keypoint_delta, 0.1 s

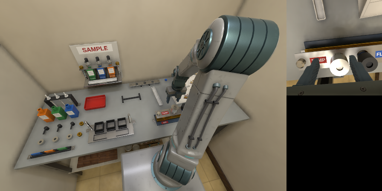R 196 569 455, 0 100 0, 98 0 18, 59. Base. Head -12 49. Camera 736, 0 75 66, 100 0 0

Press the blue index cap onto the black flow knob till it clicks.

R479498548520500509480500491 B500500500
